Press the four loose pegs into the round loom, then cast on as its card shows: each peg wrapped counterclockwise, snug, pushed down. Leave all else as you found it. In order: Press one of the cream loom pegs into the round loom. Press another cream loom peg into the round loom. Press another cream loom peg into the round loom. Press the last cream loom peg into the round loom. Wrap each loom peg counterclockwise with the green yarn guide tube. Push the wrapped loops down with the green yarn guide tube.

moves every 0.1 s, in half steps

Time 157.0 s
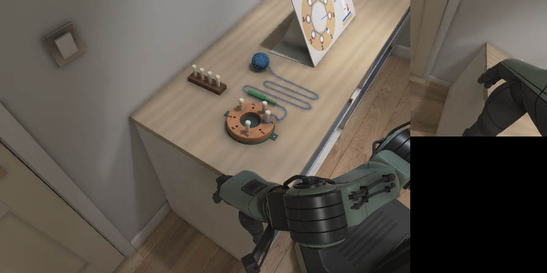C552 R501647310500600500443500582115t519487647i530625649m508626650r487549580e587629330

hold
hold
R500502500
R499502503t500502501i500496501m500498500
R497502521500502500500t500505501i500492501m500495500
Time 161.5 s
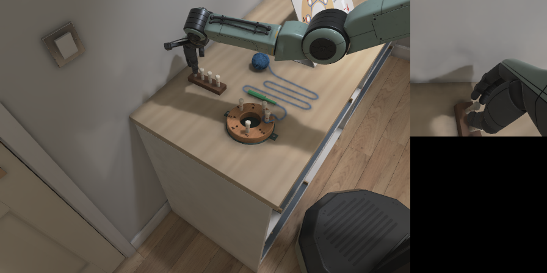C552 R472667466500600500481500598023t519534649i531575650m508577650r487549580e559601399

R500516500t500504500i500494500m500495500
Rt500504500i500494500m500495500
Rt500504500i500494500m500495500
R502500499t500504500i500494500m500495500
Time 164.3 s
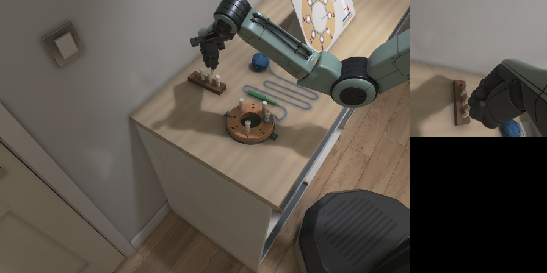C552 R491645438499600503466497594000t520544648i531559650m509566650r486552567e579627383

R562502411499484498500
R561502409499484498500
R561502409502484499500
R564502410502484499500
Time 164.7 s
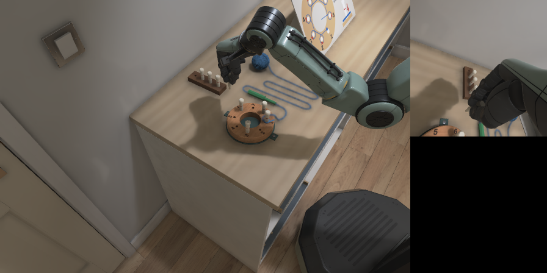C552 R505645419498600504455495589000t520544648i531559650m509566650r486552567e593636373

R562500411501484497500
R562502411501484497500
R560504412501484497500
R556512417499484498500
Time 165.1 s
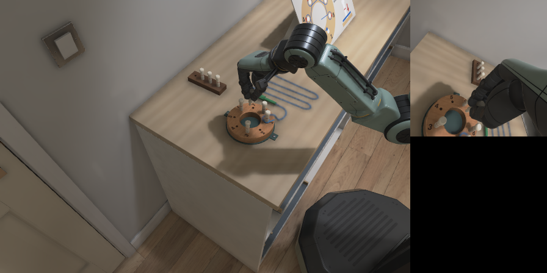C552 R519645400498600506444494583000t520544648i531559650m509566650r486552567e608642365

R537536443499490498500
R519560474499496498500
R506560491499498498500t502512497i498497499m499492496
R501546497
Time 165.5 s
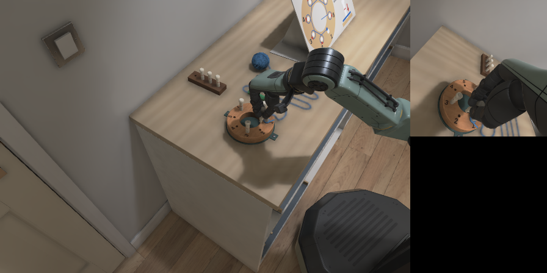C552 R524655392498600506440494580000t520544648i531559650m509566650r486552567e620645362

R500524500
R500506500
hold
hold
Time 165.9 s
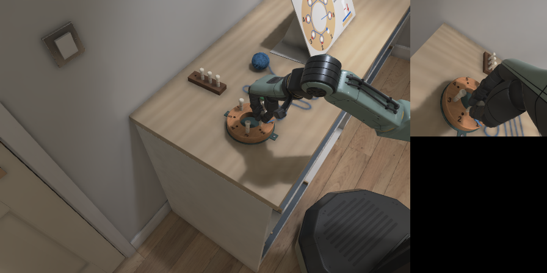C552 R524658392498600505440495580000t520544648i530560650m508566650r486552567e621645362

R501508497
R502514496
R502518496
R501516497
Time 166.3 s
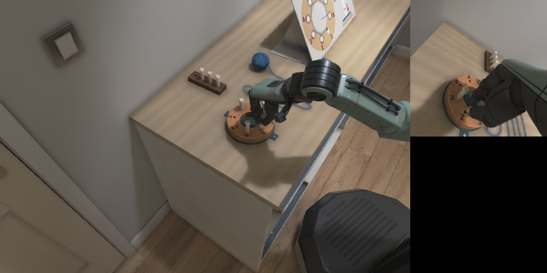C552 R525661391499600505440495580000t520544648i530560650m508566650r486552567e623645362

R500512500
R499506503
R499506503
R501506502
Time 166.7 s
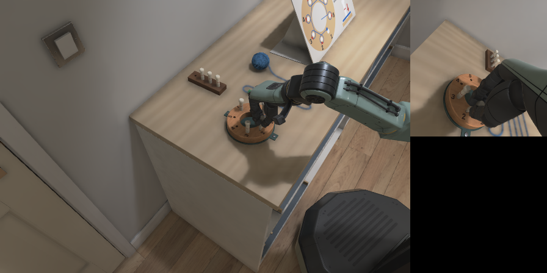C552 R524663391499600505440495580000t520544648i530560650m508566650r486552567e624645362

R501508502
R500510500
R500508500
Rt500511496
hold
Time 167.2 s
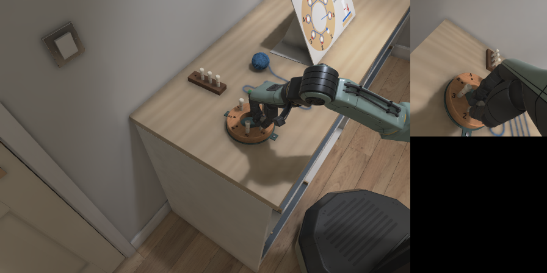C552 R525664392498600506440495580000t520544648i530560650m508565650r486552567e625646362

hold
R498506501496500498500t501516494i499493497m499490495
R497512502494500494500t501518494
R498516504494500494500m499489495
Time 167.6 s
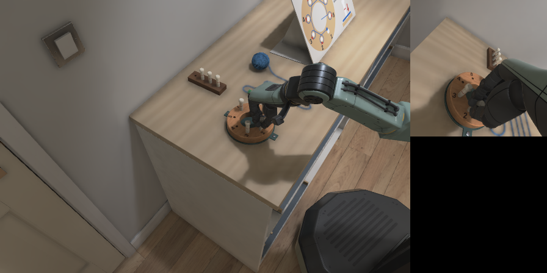C552 R524665392500600504440497580000t520545648i531559649m508565649r486552567e623645362

R498516504494500494500i498495498
R498520501
R500526500t501517494i497492497m500491496
R502530499
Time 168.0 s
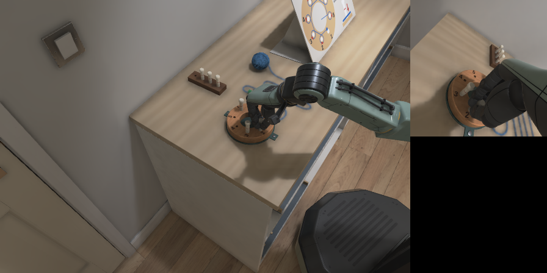C552 R524667392502600501440500580000t520545648i531558649m508565649r486552567e622645363

R503530498
R502530496
hold
hold
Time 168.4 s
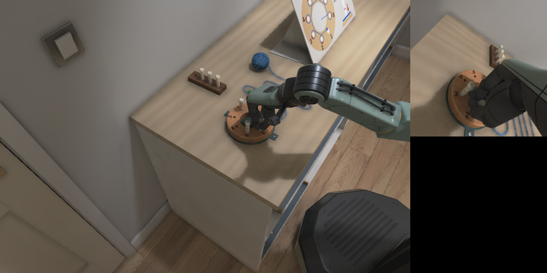C552 R524668392502600502440500580000t520545648i531558649m508565649r486552567e623645363

R502522496t501509498i499496499m500496499
R502514496t500501500i500501500m500499500
R502508499t500499500m500501500
R502502499
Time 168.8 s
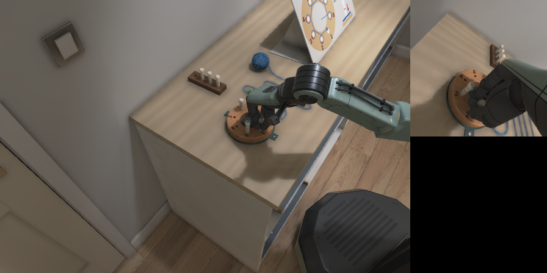C552 R524668392503600501440501580000t520543648i531559649m508566649r486552567e622645363

Rt500499500i500501500m500501500
Ri500502500m500501500
R502500499t500495500i501508501m500505500r500500501
R502498499t500491500i501514501m500510501r500498505
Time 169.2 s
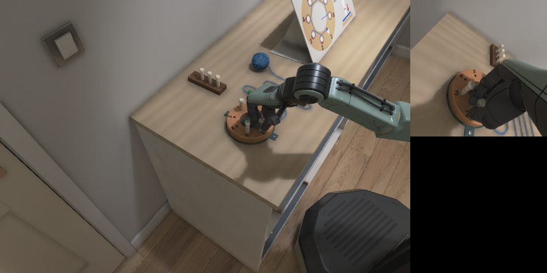C552 R524667392503600501440501580007t520540648i532564650m508570649r486552568e622645363

R500488500t499488500i499521499m501515500r500499506
R500476500t499488500i499520498m501514500r500499506
R500460500t500489501i499513500r500499506
R498448501t500494500i500505501m500504501r500499505
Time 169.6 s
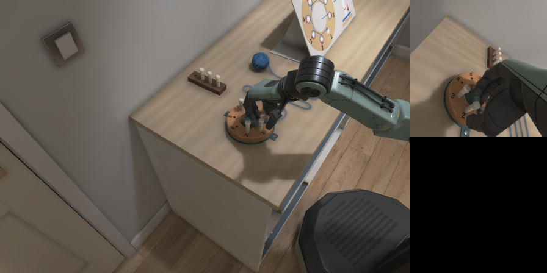C552 R524661392502600501440501580041t519526649i531586649m509585649r487549576e620645363

R490434514500494500500t500498500r500499504
R480432529500486500500t500501500
R465456553498476501500
R451486576498466501500
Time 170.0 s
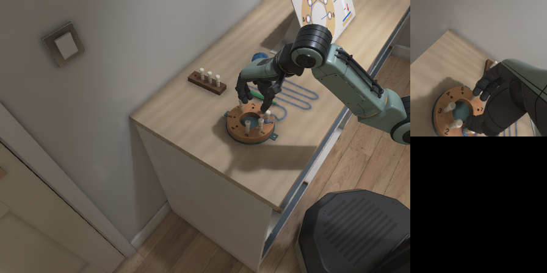C552 R518650400502600501430501571041t520526649i531586650m508586650r487549579e611643366

R444502587500460500500r500500501
R445506589500460500500
R444508587499460503500
R444508587499458503500
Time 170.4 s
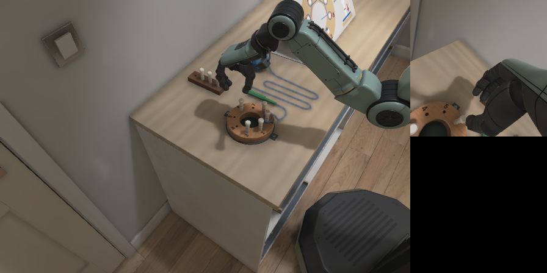C552 R506651419502600500411502546041t520526649i531586650m508586650r487549580e601639376

R444506587499458503500
R444506587499460503500
R446508584499460503500
R449508580500462504500
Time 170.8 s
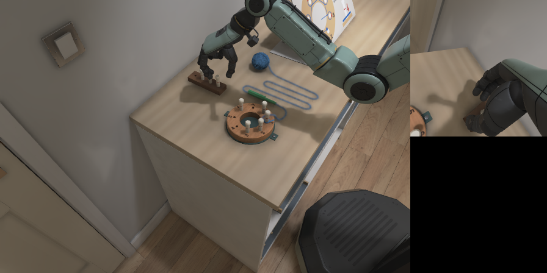C552 R494652438502600500401502516041t520526649i531586650m508586650r487549580e590630391

R453506575500466504500
R457504567499470503500
R460506561499472503500
R463512554501476502500
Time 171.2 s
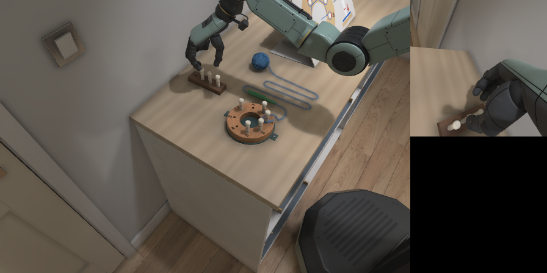C552 R484653452501600500400501493041t520526649i531586650m508586650r487549580e580618405

R469516548501478502500
R474518540501480502500
R482524528501488502500
R491528513
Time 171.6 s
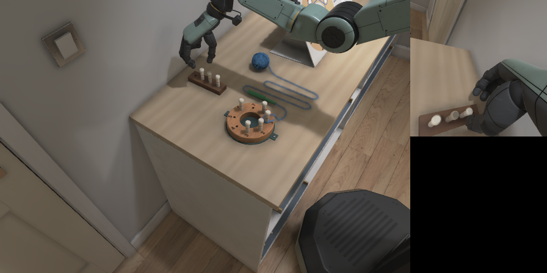C552 R480658460501600500402501481041t520526649i531586650m508586650r487549580e573606414

R498520504500498500500
hold
hold
R500504500t500501500i500501500
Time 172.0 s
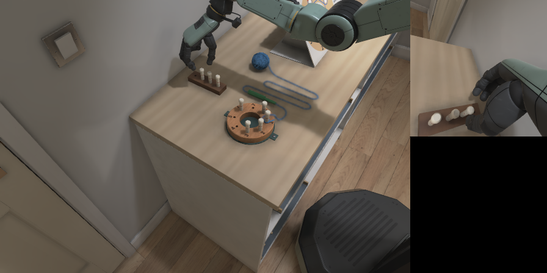C552 R479659460500600500402500481041t520526649i531586650m508586650r487549580e573605415

R500516500t500504500i500497500m500496500
R501526502t500506500i500496500m500495500
R501534502i500496500m500495500
R501534502t500505500i500496500m500495500
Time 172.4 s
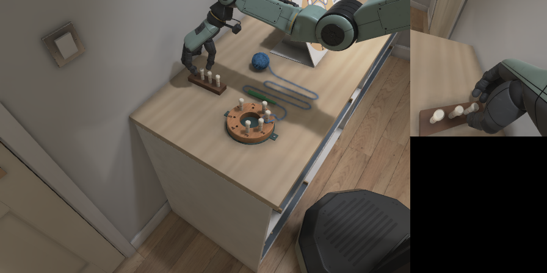C552 R479665460501600500402501481030t520532649i531582650m508581650r487549580e573605415

R500530500t500504500i500496500m500495500
R500524500t500504500i500496500m500495500
R500514500t500504500i500496500m500495500
Rt500505500i500496500m500495500
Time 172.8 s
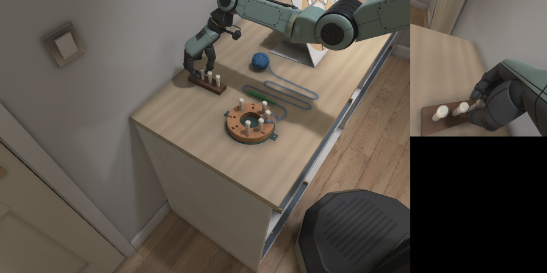C552 R479670460501600500402501481019t520537649i531577650m508574650r487549580e573605415

Rt500505500i500496500m500495500
R502500499t499505500i500496500m500495500
Rt499505500i500496500m500494500
Rt500505500i500496500m500494500
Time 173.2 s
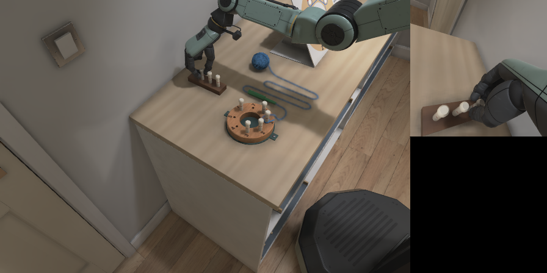C552 R480670460500600500402500481008t519543649i531572650m508568650r487549580e573605415

Rt500505500i500496500m500494500
Rt500500499i500495500m500500499
Rt500500499i500495500
Ri500495500
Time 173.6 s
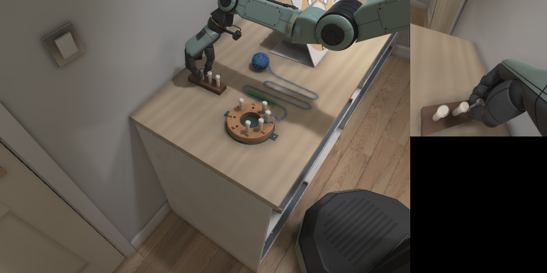C552 R480670460500600500402500481005t520543649i531566650m509568650r487549580e573605415

Ri500495500
Rt500506499i499499499m499497499r500500499
Rt501511497i499498498m499495498r500500496
Rt501514496i498496498m499494498
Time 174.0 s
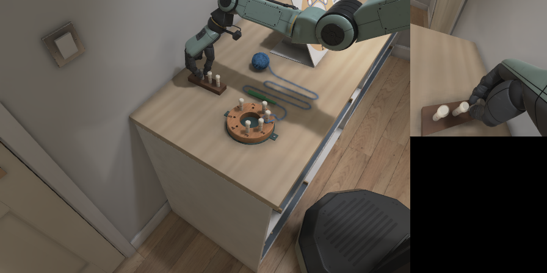C552 R480670460500600500402500481001t520546648i531565650m508567650r487549577e573605415

R500496500t501507497i499496498m500496498r500500496
R500482500t500506498m500495498r500500497
R500464500r500500497
R502448496i499497499m500496498r500501497
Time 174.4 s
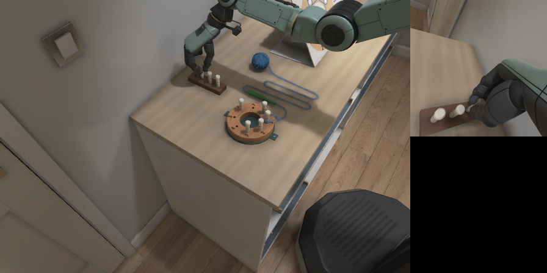C552 R480664460500600500402500481001t520545648i530564649m508566649r487549573e573605415

R505436490
R508426479498500501500t500508498r500501497
R514426465t500509497i499496499m500495498r500501497
R523446447500500500500t500510497r500501497
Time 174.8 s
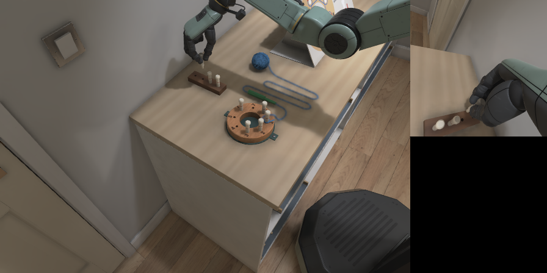C552 R482649454499600500402499481001t520546648i530565650m508566650r487551569e575610412

R530472431500500500500i499495498m500494497r500501498
R535490416498500501500t500510497r500501498
R538498407498500501500m499493497
R540502406498500501500
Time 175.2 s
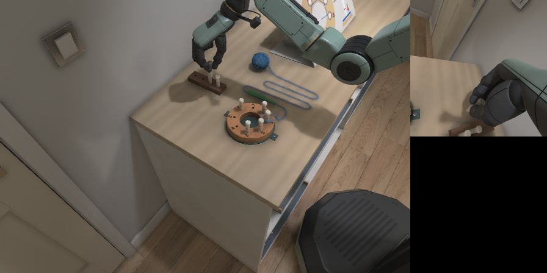C552 R490646436497600501402498481001t520546648i530564649m508566649r486552567e583622401

R539502404498498501500
R542502405498498501500
R542502405498500501500
R541502403498500501500
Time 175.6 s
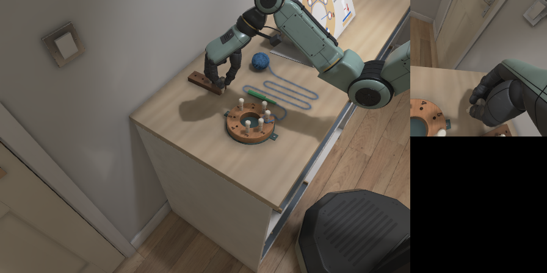C552 R499646416495600501402496481000t520546648i530564649m508566649r486552567e592633389

R541502403498500501500t499511496
R535512414
R530528427500500500500
R519546452
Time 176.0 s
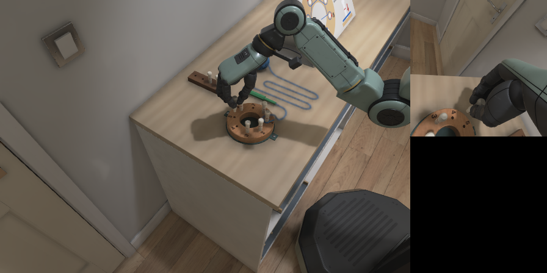C552 R506650398494600502402495481000t519546648i530564649m508566649r486552567e603639377

R509562480
R502560499t499510497i500496499
R501544502t498507498i500498499m500495498
R500524500
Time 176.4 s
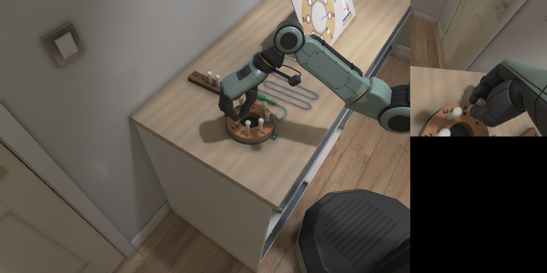C552 R507661397495600501402495481001t519545648i531564649m508566650r486552567e609642374

R500510500
hold
R500500500
hold
R503502501
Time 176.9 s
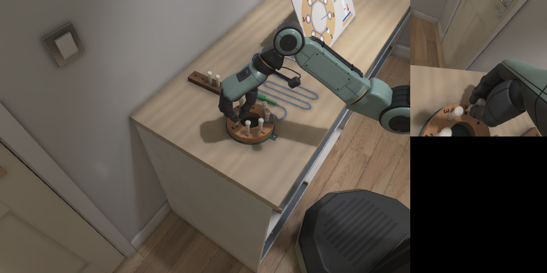C552 R507662397495600501402495481001t519545648i531564649m508566650r486552567e609642374

R507504503
R505506504
R501504502
R498504501
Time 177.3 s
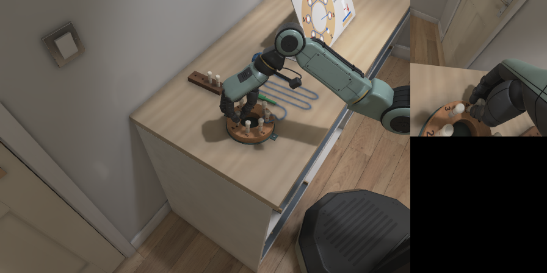C552 R508663398495600501402495481001t519545648i531564649m508566650r486552567e610642374

R497506502
R497508502
R500510500
R502508499
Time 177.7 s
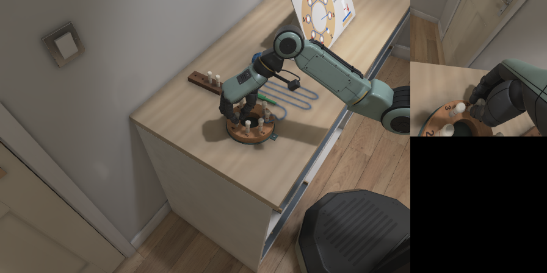C552 R507665398495600501402495481001t519545648i531564649m508566650r486552567e610642373

hold
hold
R501510497503500501500t499509497m500494497
R501518497504500502500t499511496i499497499m500492496
